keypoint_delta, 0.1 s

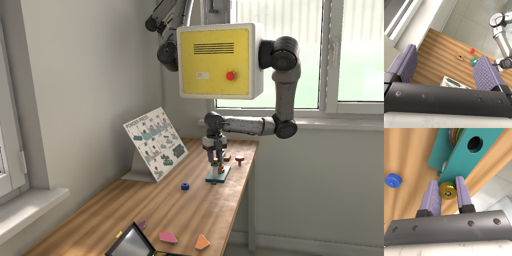R 80 517 1446, 0 100 0, 93 0 35, 27. L -57 4 1904, 82 57 1, 2 0 -100, 94. Base. Camera 620, -1 25 97, 100 4 0

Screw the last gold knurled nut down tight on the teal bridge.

R500500499507500523494500477 L500500500 B500500500
